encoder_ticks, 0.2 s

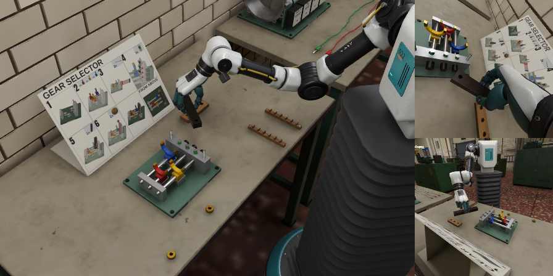R joints 26 13 88 21 -78 -13, 570 -296 968, 0 -1 -100, 98 22 0, 25, tips 15 26 124, 23 66 126, 7 66 126, -10 42 56, -22 42 51. Torso joints 458. Base. Camera 650 798 1954, -9 -69 -72, -99 12 1
2346,2200,3049,2285,1160,1904,25,15,26,124,23,66,126,7,66,126,-10,42,56,-22,42,51,458,0,0,2048

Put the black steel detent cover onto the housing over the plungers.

2391,2142,3047,2312,1094,1790,10,17,47,118,22,55,122,6,55,121,-11,43,55,-22,42,51,459,0,0,2048
